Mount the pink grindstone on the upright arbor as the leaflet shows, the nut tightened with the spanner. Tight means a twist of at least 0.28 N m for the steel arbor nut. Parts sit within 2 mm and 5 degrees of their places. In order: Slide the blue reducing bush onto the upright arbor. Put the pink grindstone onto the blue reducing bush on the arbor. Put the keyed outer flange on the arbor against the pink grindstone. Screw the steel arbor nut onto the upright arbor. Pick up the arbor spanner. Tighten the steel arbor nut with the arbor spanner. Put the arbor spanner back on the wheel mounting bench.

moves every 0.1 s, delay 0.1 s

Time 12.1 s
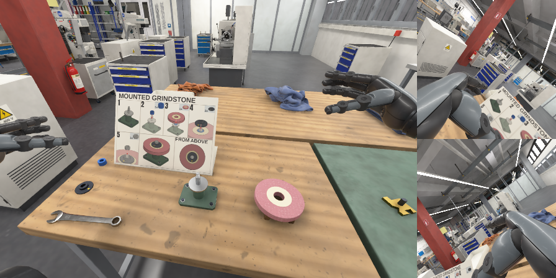C534 R572534348411517543538473589096t517487622i529606624m506607625r482607621e607598245 L417550336558524577580499440096t517513622i529394624m506393625r482393621e414605223 E525535

hold
E501509
E503530
E504550
E505556
E503541
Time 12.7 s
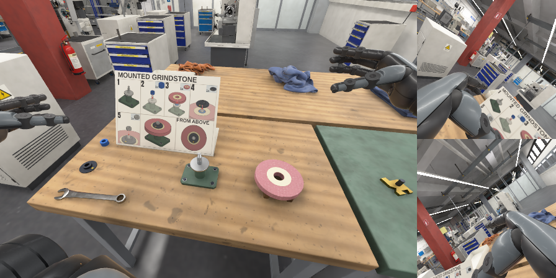C542 R574531348412517544539473588096t517487622i529606624m506607625r482607621e607596245 L418548338559524577579499439096t517513622i529394624m506393625r482393621e414603226 E526542

hold
hold
hold
hold
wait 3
R500496500e500496500 L500496500e500496500
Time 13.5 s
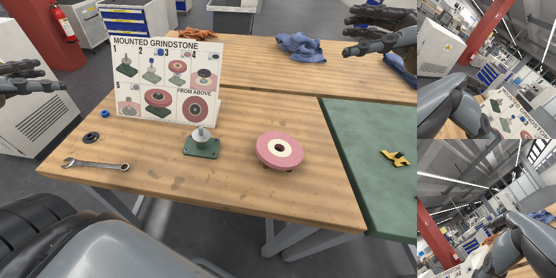C548 R575530349412517545540473588096t517487622i529606624m506607625r482607621e607594245 L419546340560524576579499438096t517513622i529394624m506393625r482393621e414601228 E526549

R500490500e500490500 L500490500e500490500
R500484500e500484500 L500484500e501484500
R500478499e500479500 L500478500e499479500
R500473499e502475502 L500473500e495475501
R500474500e502475502 L500474500e495476501
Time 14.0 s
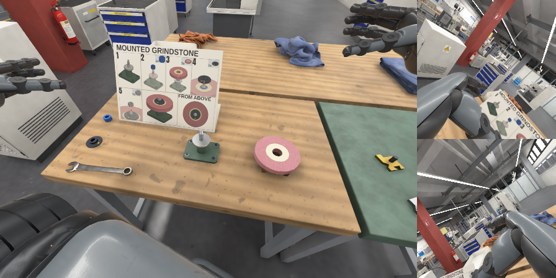C548 R575528349412517545540473588096t517487622i529606624m506607625r482607621e608593246 L419545340560524576579499438096t517513622i529394624m506393625r482393621e413600228 E526549

R500478500e501478501 L500478500e499478500
R500480500e500479500 L500480500e501480500
R500480500e500480500 L500480499e501480500
R500479500e500480500 L500479499e500480500
R500480500e500480500 L500480500e501480500
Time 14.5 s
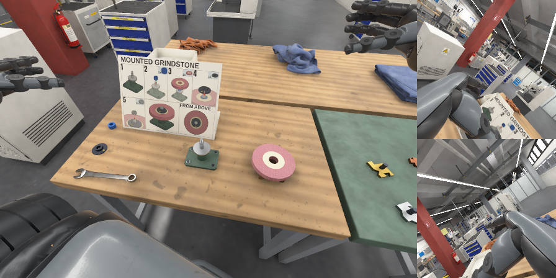C548 R575528349412517545540473588096t517487622i529606624m506607625r482607621e608594246 L419544340560524576579499438096t517513622i529394624m506393625r482393621e412601228 E526549

R500480500e500480500 L500480500e501480500
R500480500e500480500 L500480500e501480500
R500479500e500479500 L500479500e500479500
R500480500e499480500 L500480500e501479500
R500484500e498482498 L500484500e505482498
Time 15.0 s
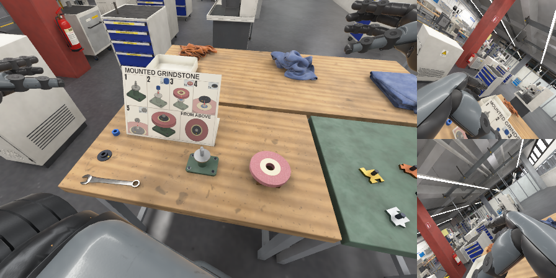C548 R575528349412517545540473588096t517487622i529606624m506607625r482607621e608593246 L419544340560524576579499438096t517513622i529394624m506393625r482393621e413600228 E526549

R500490500e498488498 L500490500e507488498
hold
hold
hold
hold
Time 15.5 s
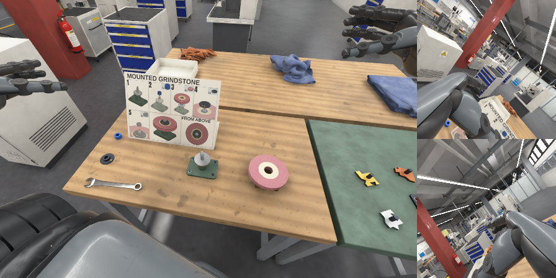C548 R575530349412517545540473588096t517487622i529606624m506607625r482607621e607594245 L419546340560524576579499438096t517513622i529394624m506393625r482393621e414601228 E526549

hold
B500500503
B499500513
B497500530
R498499500 L498500499 B495500548
R496499500 B494500561
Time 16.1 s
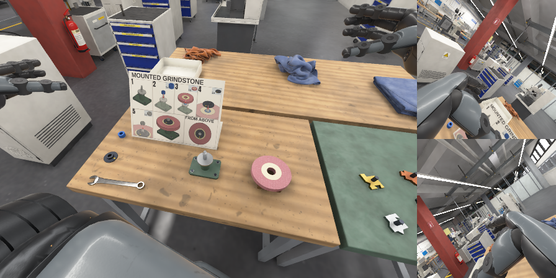C548 R575530349412517545540474588096t517487622i529606623m506607625r482607621e606594245 L419546340560524576579499438096t517513622i529394624m506393625r482393621e414601228 E526549

B493500567
B493500567
B494500562
B495500553
B496500539
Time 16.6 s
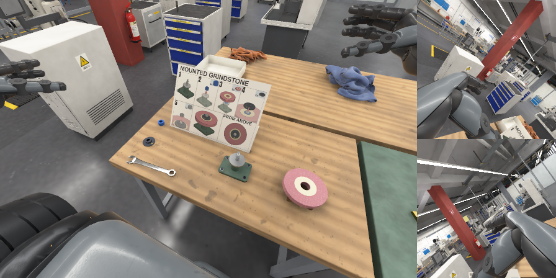C548 R574530349412517545540473588096t517487622i529606623m506607625r482607621e607594247 L419546340560524576579499438096t517513622i529394623m506393625r482393621e415601226 E526549

B497500521
R501500499
R503500499 L503499501
L503499501
hold
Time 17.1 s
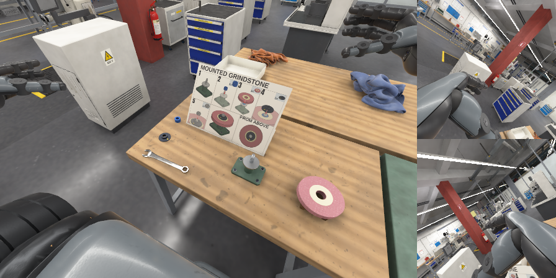C548 R575530349412517545540473588096t517487622i529606623m506607625r482607621e607594246 L419546340560524576579499438096t517513622i529394623m506393625r482393621e414601228 E526549

hold
hold
hold
hold
hold
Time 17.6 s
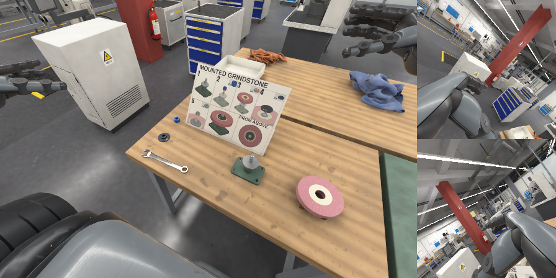C548 R575530349412517545540473588096t517487622i529606623m506607625r482607621e607594246 L419546340560524576579499438096t517513622i529394623m506393625r482393621e414601228 E526549

hold
Lr501508501
Lr503537497
Lr505562472
Lr504555453
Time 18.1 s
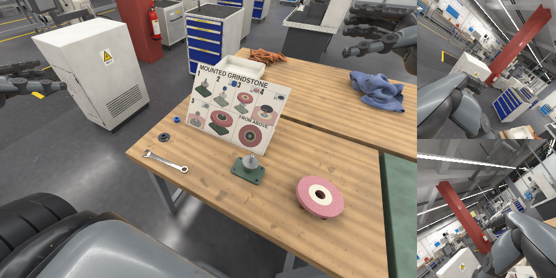C548 R575530349412517545540473588096t517487622i529606623m506607625r482607621e607594245 L419546340560524576579499438096t517513622i529394623m506393625r484418621e414601228 E526549

Lr501528452
hold
Lr500500490
Lr500500496
R502503500499501499500t500505501i499495501m500494500r500495500 L499501503499500500500t500495502i499505501m500506500
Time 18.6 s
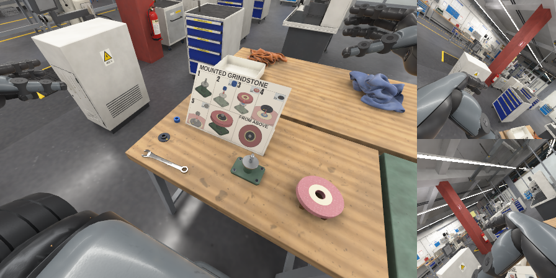C548 R575530349412517545540473588096t517487622i529606623m506607625r482607621e607594245 L419546340560524576579499438096t517513622i529394623m506393625r487460568e414601228 E526549

R505508500497502498500t500511502i499489501m500489500r501489500 L497502509496500499500t500489502i499511501m500511500
R510516499495505496500i499489501m500488500r501488500 L495505519492499498500t500489502i499511501m500512500
R516524498492508494500t500512500i499488500m500488500r501489500 L494509530488499497500t500489500i499512500m500512500
R521531497489509493500t500511500i499488500m500488500r501488500 L496514538485499497500t500490500i499511500m500512500
R525535495487510493500t500510500i499489500m500488500r501488500 L500519544484500497500t500491500i499511500m500512500
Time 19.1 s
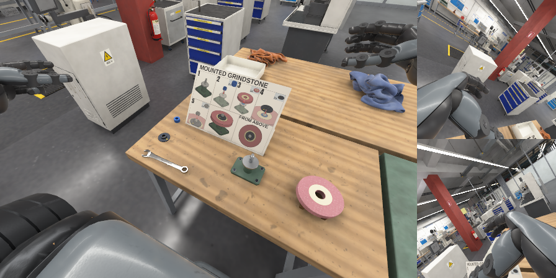C548 R581538348418527551546479586073t517501624i528591625m506592625r483592621e610593241 L417549350561532573579488439074t517499624i528409625m506408625r487460566e404594233 E526549

R527536493486511493500t500512500i499490500m500489500r501488500e512494476 L505523547485500498500t500489500i499511500m500512500
R528536490485511494500i500496500m500498500r500495500e511494476 L510526546486500498500t500489500i500504500m500505500
R527535487485510495500t500499500m500499500e510493475 L514528543486500499500t500491500i500505500m500505500
R527535484485510495500t500501500i500498500m500497500r500499500e510492475 L517529541487500500500t500499500
R527534482485511496500t500508499i500494499r500498500e509491476 L519530539488501500500t501488498i499510499m500510498r500499498
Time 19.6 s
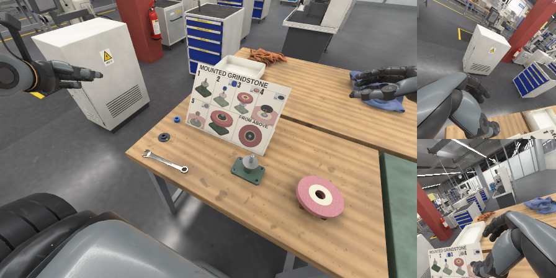C548 R595559343433549555561495579052t517512624i527580625m506582625r484581621e616591227 L422563374563549561578469445047t517484624i526421625m506421625r487460566e388579255 E526549

R526533480484511497500t501523496i499487498m500494498e508491476 L522531537489501500500t500498500i500502500m500502500r500499500
R525532478484511498500t500501500i500501500m500499500e506490477 L524532535489502500500t500490498i500505499m500505499r500500499
R524532476484511499500i500504501e505491478 L526534533490502501500t499504500i500497500m500497501r500500501
R523531475484510501500 L528535527490503502500
R522530473484510501500i500502500 L533536519490503503500r500500501
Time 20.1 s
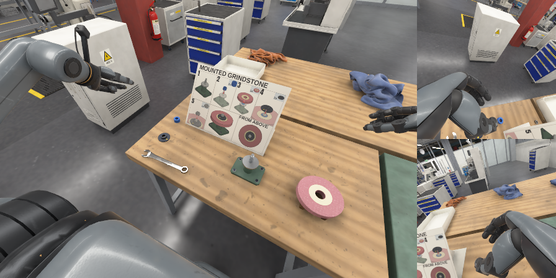C548 R609577331446567551576514563043t517518624i526577625m506578625r485579621e620586214 L435581393564561548576459450037t517479623i526426624m506426624r487460566e385567277 E526549

R521529472484511502500 L536536510491504505500
R519527472485511503500 L537538501492505506500e508476529
R517525471485510504500 L535540496492505508500
R515525470485510505500e500494486 L533541494493505510500
R513524471486510506500e499496487 L525541501496505511500e515499530
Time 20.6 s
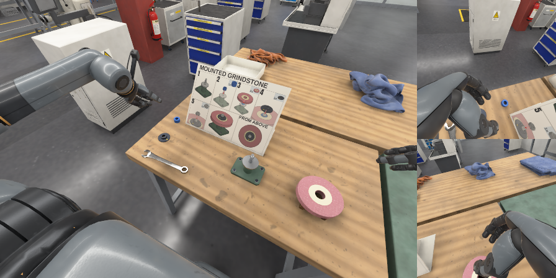C548 R620593315450577541585534540046t517516624i526578625m506578625r485579621e621581203 L452603395558575533578461451042t517483623i526424624m506424625r487460566e389555295 E526549

R510521473487510506500e499496488 L518538515498505511500e517523529
R508518473487510506500 L514537526500504511500e522536530
R505518472487510507500 L513538531501504512500e526538529
R503518471487510509500 L513540532502504513500e530538527
R502518470488510510500 L513540532504503513500e533533526
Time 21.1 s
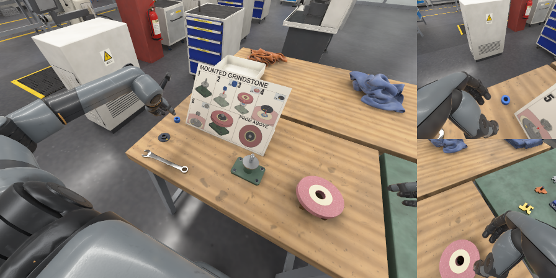C548 R624603299447579532585552512046t517515624i526578625m506578625r485579621e620579195 L459624406543586527581477446042t517483623i526424624m506424625r487460566e400565310 E526549

R500516470488510511500 L513539531505502514500e534528523
R496514471489511511500 L511536528505502514500e534524520
R492512473490510511500 L507532523505501512500
R486510472491509512500e495496484 L504523516504501508500
R483507473492509511500e496490481 L502515509503501505500e513505507
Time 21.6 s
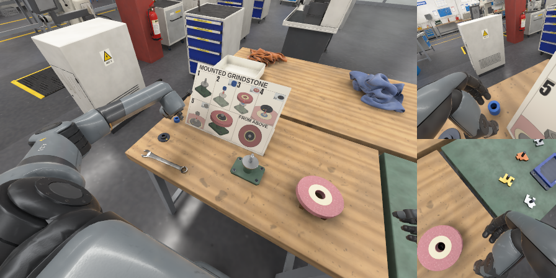C548 R620611282436571529570569483046t517515624i526578625m506578625r485579621e616579186 L463644421521592533582501442042t517483623i526424624m506424625r487460566e419580322 E526549

R484505479494507509500e496492485 L501507504502500503500e506500504
R488503488497504506500
R495501495498502503500
hold
hold
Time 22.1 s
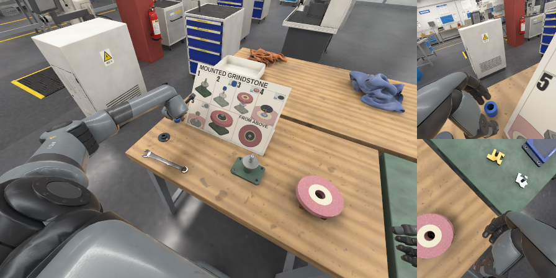C548 R615613276432567530561574473046t517515624i526578625m506578625r485579621e615577182 L463646422519592534581505442042t517483623i526424624m506424625r487460566e421580324 E526549

hold
L496501501
L493504504e500496502
L491508507e502494504
L493511509e505498504
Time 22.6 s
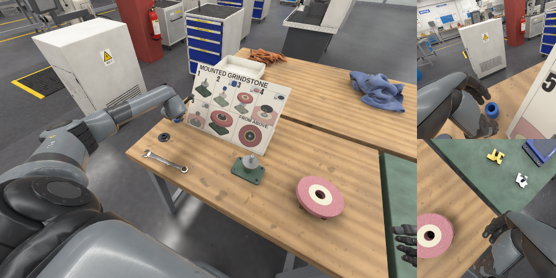C548 R615613276432567530561574473046t517515624i526578625m506578625r485579621e615577182 L461647424519592534581505442042t517483623i526424624m506424625r487460566e421580324 E526549

L497512507
L501510504
L502505502
hold
hold
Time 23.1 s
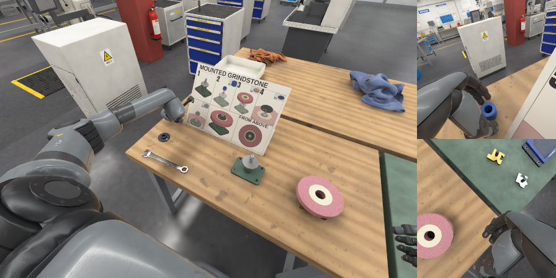C548 R615613276432567530561574473046t517515624i526578625m506578625r485579621e615577182 L460652426519592534581504442042t517483623i526424624m506424625r487460566e424580326 E526549

R499500500 Lt500497500i500502500m500503500
L499500500t500495500i500504500m500505500
Li500504500m500505500
Lt500496500i500504500m500505500
Lt500497500i500504500m500505500
Lt500497500i500504500m500505500
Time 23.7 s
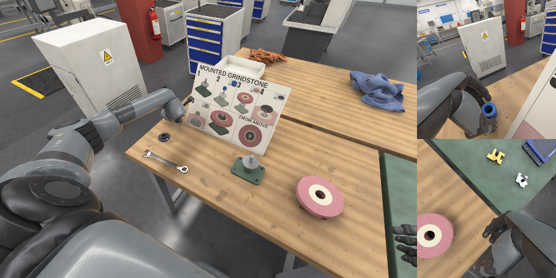C548 R615613276432567530561574473046t517515624i526578625m506578625r485579621e615577182 L460652426519592534582505442033t517478623i526428624m506430625r487460566e424580326 E526549

Lt500497500i500504500m500505500
Lt500501500i500504500m500505500
Lt501500500i500499500m500501499
Lt501494499i500501500m500502499r500500499
Lt501487498i500503499m500503498r500500497
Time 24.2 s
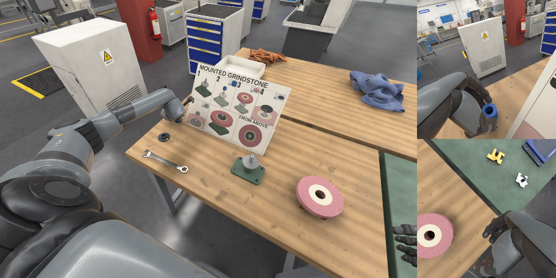C548 R615613276432567530561574473046t517515624i526578625m506578625r485579621e615577182 L460652426519592534582505442028t517478623i525432625m506435625r487460566e424580326 E526549

Lt500486497i500506499m500505498
R500500500 L500499500m500506498r500500497
R501500502 L500494499i499507498m500507497r500500497
R503501505501500501500 L502488498500501499500r500500497
R505502508501501502500 L509487491500503499500m500507498r500500497
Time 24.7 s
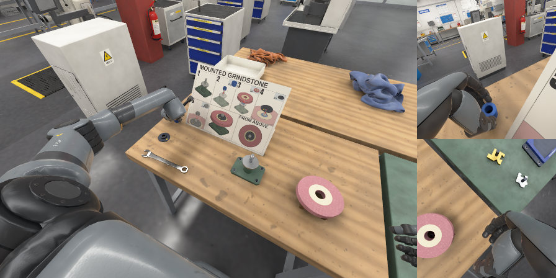C548 R615613276432567530561574473046t517515624i526578625m506578625r485579621e615577182 L460651426519592534582505442025t516474623i525432625m506434624r487460562e424580326 E526549

R505502510501502502500 L517488483500505500500
R502503513502503504500 L525486475500507500500t501487497r500499497
R500504516503504506500 L531484470500509500500
R501505520504504506500 L534483467500510500500
R504505524504504506500 L534483467500510500500r500499499
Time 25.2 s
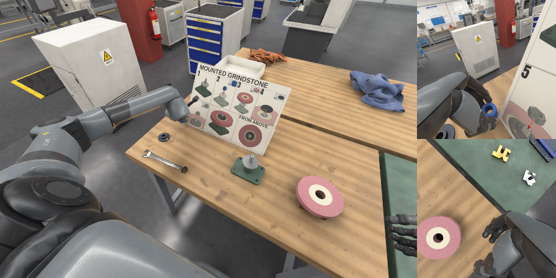C548 R616614284428560535554580473046t517515624i526578625m506578625r485579621e617581189 L473642414524592532574505433025t516475623i525433624m506435625r487459558e417575323 E526549

R506506526504505507500 L534483467499509500500
R507506527505505507500 L535484467499510500500
R508505527505505507500 L536483467500510500500e500500500
R508505526505505507500 L535483466500510500500
R508505526505505507500 L535484466499510500500
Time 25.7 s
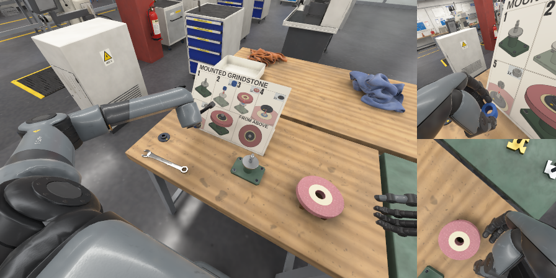C548 R620617298425547546541588476046t517515624i526578625m506578625r485579621e617587200 L492634396529592527560505420025t516475623i525433624m506435625r487458557e416574323 E526549

R508505526505505506500e496512521 L535484467499510500500
R509505526505505506500e496511522 L536485467500510500500
R509504526505506506500e497509521 L536486467500510500500
R510504526505505506500e498507521 L535487467500510500500
R510504526505505506500e497506522 L535486467500510499500
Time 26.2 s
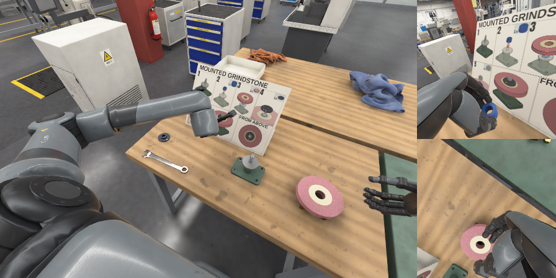C548 R624619312424535555529594481046t517515624i526578625m506578625r485579621e616592209 L509627380532592522546505412025t516475623i525433624m506435625r487458557e419575325 E526549

R510503525504505505500e497505522 L536488466500510499500
R510503524504505505500 L536489466500510500500
R509503521504504505500 L536491466500510500500
R508502518504504504500 L536492466500510500500
R507501515504503503500 L534494468500509500500
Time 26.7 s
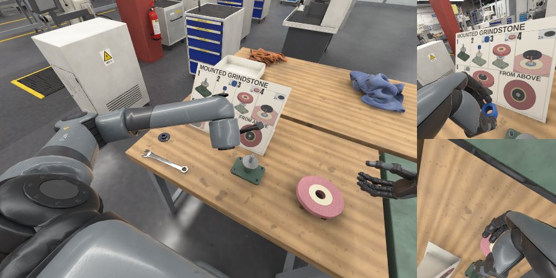C548 R630620325426522563518598487046t517515624i526578625m506578625r485579621e615594221 L528620361536592516529505405025t516475623i525433624m506435625r487458557e430578329 E526549

R506501512503503502500 L529497472499508500500
R504501508502502502500 L521499480499506500500
R502500506 L513500487500504500500e512495506
R501500503 L506501493e507492505
R501500501500501500500
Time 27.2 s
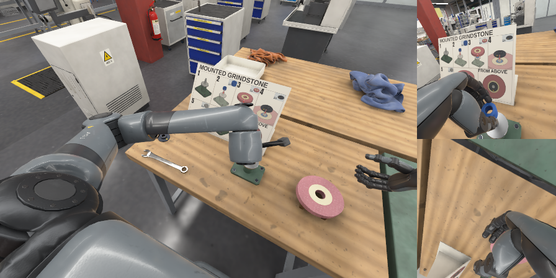C548 R633620331427515567513599491046t517515624i526578625m506578625r485579621e614593227 L543619348538592511517504402025t516475623i525433624m506435625r487458557e441579333 E526549

L500500500
Lt502487497r500499499
hold
hold
L500502502
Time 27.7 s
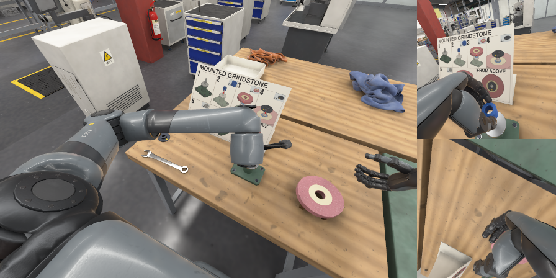C548 R633621331428515568513599491046t517515624i526578625m506578625r485579621e614594227 L543620348538592510517504401025t517475623i525433624m506435625r486457556e441579333 E526549

L500504504499500501500
L499506505499500502500
L500506505499500502500
L500506505498500502500
L500506504498500502500
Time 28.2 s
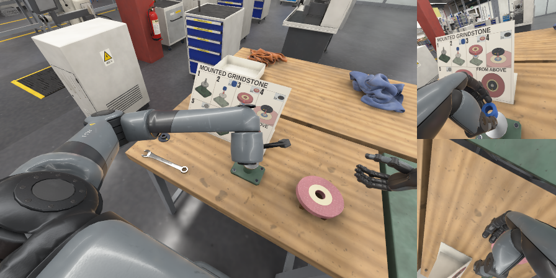C548 R633621331428515568513599491046t517515624i526578625m506578625r485579621e614593227 L543622350536593509517503401025t517475623i525433624m506435625r486457556e442579333 E526549

L500508502
L500512501
L500515500
L500516500
L500516500
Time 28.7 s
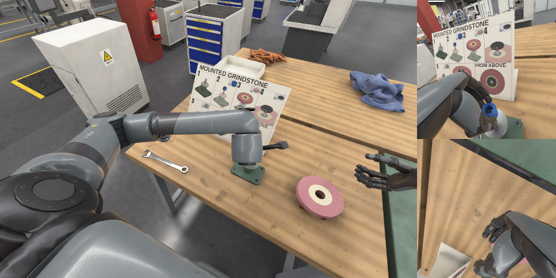C548 R633621331428515568513599491046t517515624i526578625m506578625r485579621e614593227 L543627351534594508517502401025t517475623i525433624m506435625r486457556e442581333 E526549

L500514499
L500511500
L500508500
L500506500
L500506500
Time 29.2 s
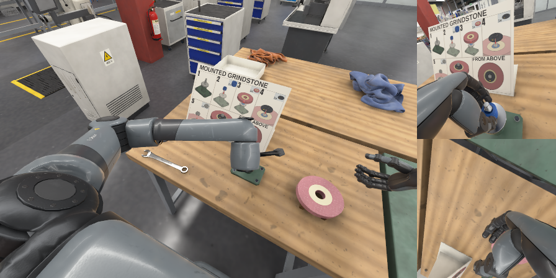C548 R633621331428515568513599491046t517515624i526578625m506578625r485579621e614594227 L543634351534594508517502401025t517475623i525433624m506435625r486457556e442583331 E526549

hold
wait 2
Lt501490498i500504499m500505498
L500499500t500497500i500501500m500502500
Lt500501500i500499500m500499500
R499500500 L500497500t500501500i500499500m500499500
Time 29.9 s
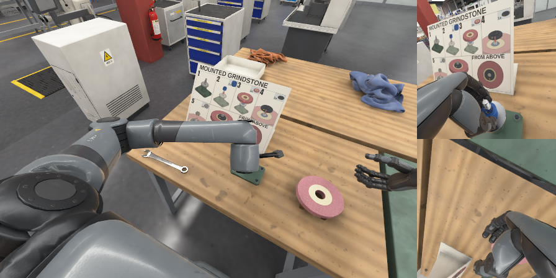C548 R633621331428515568513599491046t517515624i526578625m506578625r485579621e614593227 L543636351534594508517502401025t517476623i525433624m506435625r486457556e442583331 E526549

R498501498499499499500 L500492500t500501500i500498500m500498500
R497503496498499498500 L500485500t500502500i500498500m500497500
R495504494498498497500 L500477500499499501500t500506500i501494500m500492500r500501502e501495503
R492506492497497496500 L499471499497498501500t500502500i500498500m500495500r500502504
R490507490495496495500 L500471498491495501500t500506500i501494500m500492500r500502506
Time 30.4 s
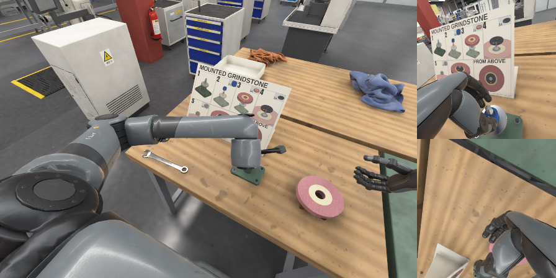C548 R631622329427520565516598489046t517515624i526578625m506578625r485579621e614594225 L543628351534594507518501402036t516480624i526428624m506428625r486458557e443581333 E526549

R489508488494495494500 L502475497486492502500i500495500m500494500r500502506
R489509487494494493500 L509480494484491503500r500501505e523490509
R489510487494494493500 L515485490484490502500r500500504e528489509
R490509487494495493500 L522495486484490501500i500499500e531494506
R491509486494495492500 L526505484484490500500e532498503
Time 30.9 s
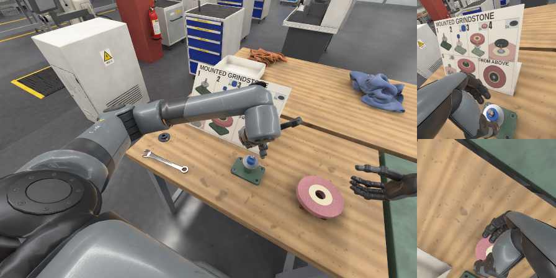C548 R626627323425534557528594481046t517515624i526578625m506578625r485579621e615593221 L546617347532594490531479407046t516485624i526422624m506422625r487460565e451577336 E526549

R491508486495494492500 L527513484484490499500r500500501e531506498
R491508487495494492500 L528518485484490498500e527513494
R492507488495494492500 L529522485484491496500
R493506488495494492500 L529523486484490495500
R494506488495494492500 L530522487485490495500
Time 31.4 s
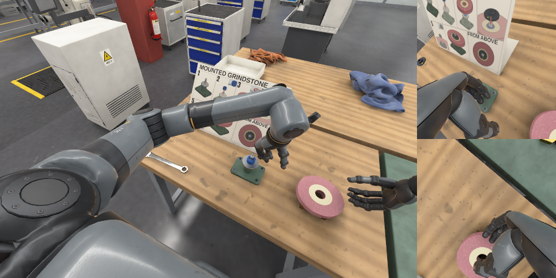C548 R621632315426551544545586475046t517515624i526578625m506578625r485579621e617591215 L563625337539586467547450427047t516485624i526422624m506421625r487460567e470582333 E526549

R495507489495495492500 L531521488485490495500
R495506490495495493500 L531519490486491494500
R496505491496495493500 L530517492487491494500
R498505494497496494500 L524513495490493494500
R499504496498497496500 L517508497493495496500
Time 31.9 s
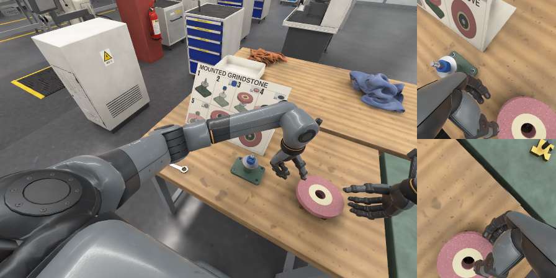C548 R618636310430564533558577474046t517515624i526578625m506578625r485579621e618588213 L578635331552572454552431450047t516485624i526422624m506421625r487460567e480588327 E526549

L508504499497497498500
hold
hold
hold
R500504500 L500504501
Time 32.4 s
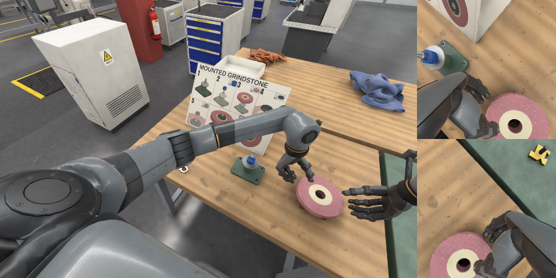C548 R618637309432567530561575474046t517515624i526578625m506578625r485579621e619588213 L583637331557567453552426457047t516485624i526422624m506421625r487460567e483589325 E526549

R501509499 L501510501e501505495
R503514498e496506500 L501516502500500499500
R504517497499500499500e496507500 L502519503
R500517499 L504520502
R496514503 L507518500
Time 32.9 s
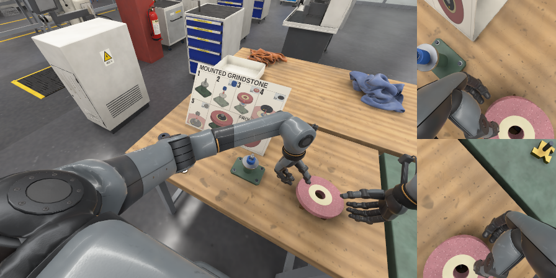C548 R619643308432567529562574473046t517515624i526578625m506578625r485579621e617590213 L583644332558567453551425457047t516485624i526422624m506421625r487460567e484592322 E526549

R492508506 L510511496
R488503507 L513504492
R488500506 L512500492
R491500504 L509500494
R494499503 L505499497
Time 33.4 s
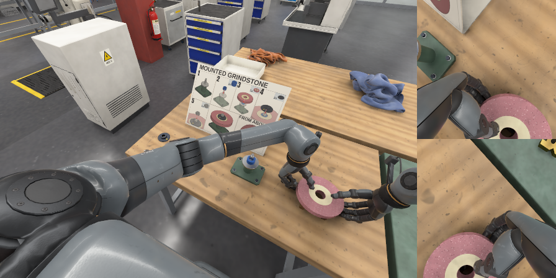C548 R615646311432567529562574473047t517515624i526579625m506579625r485579621e616592215 L589649329558567453551426457047t516485624i526422624m506421625r487460567e489591320 E526549

L502499499
hold
Rt500503500i500499500m500497500 Lt500497500i500502500m500503500
Rt500506500i500499500m500499500 Lt500495500i500504500m500506500
Ri500499500 Li500504500
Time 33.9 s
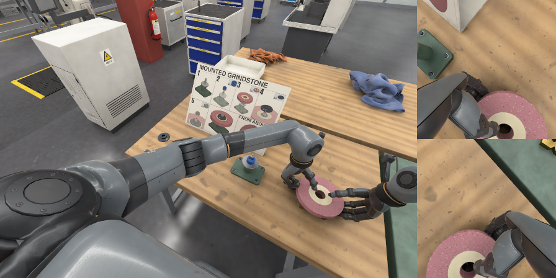C548 R614646311432567529562574473044t517518624i527580625m506578625r485579621e616592216 L590648328558567453551426457043t516483624i526424624m506424625r487460567e490591320 E526549

Rt500505500i500499500 Lt500495500i500504500m500506500
Rt500504500i500499500 Lt500496500i500499500m500506500
Rt500504500i500499500 Lt500496500m500506500
Rt500504500i500499500 Lt500496500m500500499
Rt500504500 Lt500496500
Rt500504500i500499500 Lt500496500
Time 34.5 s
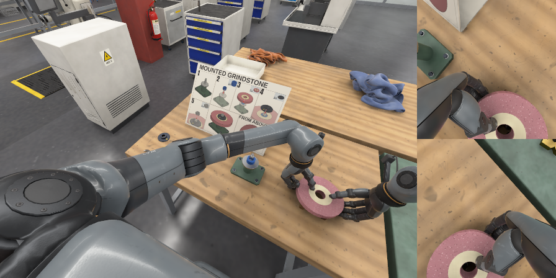C548 R614646311432567529562574473038t517525624i527580625m506578625r485579621e616592215 L590649328558567453551426457034t516477624i526424624m506430626r487460567e490591320 E526549

Rt500503500 Lt500496500
Rt500503500 L499500500t500496500
Rt500503500 Lt500499500
Rt500503500 Lt501495499i500503500m500504499r500500499
Rt500503500i500499500 Lt501488496i500506499m500507498r500500497
Rt500503500 Lt502483495i499509499m500509497
Rt499503500 Lr500500497
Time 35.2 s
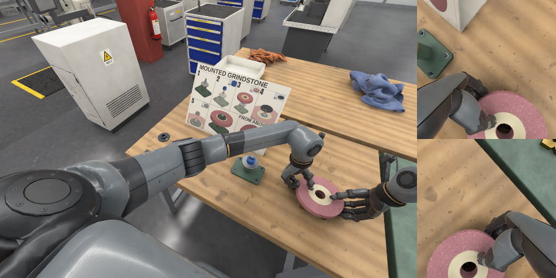C548 R614646311432567529562574473031t517531624i527580625m506578625r485579621e616592216 L590649328558567453551425457028t517471623i526425624m506429625r487459565e490591320 E526549

Rt499503500 Lt502485495m500510497r500500497
Rt500503499i500497500m500498500 Lr500500497
Rt501509497i499493500m500496499r500498500 Lt502484495m500509497r500500497
Rt502515494i499489499m500494498r500497499 Lr500500497
Rt502515494m500494498
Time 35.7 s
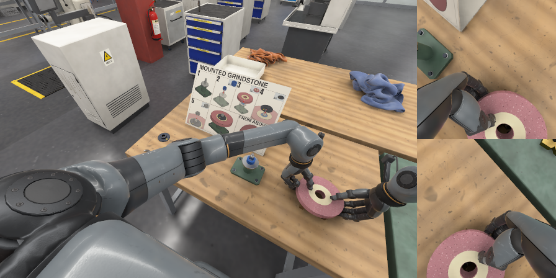C548 R614646311432567529562574473028t517534623i527580625m506578625r485579621e616592216 L590649328558566453551425458025t517470623i526427624m506430624r487459561e490591320 E526549

Ri499489498m500493498r500496499 Lr500499498
hold
Rt502513496r500497500
Ri499491499m500494499 Lt501485496r500499499
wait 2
R499494500 L499494500
R498487501 L498488501
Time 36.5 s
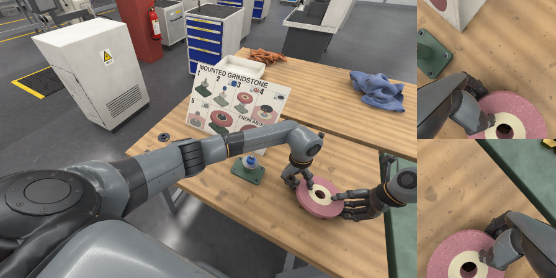C548 R614646311432567529561574473025t517536623i526578625m506577625r485578621e616592215 L590649328558566453551425458025t516470623i526427624m506430624r487458557e489591320 E526549

R493480504 L493480503
R487473507 L486474506
R479467510 L478468510
R473464513e500498515 L472465514e478495513
R468465516 L468466517
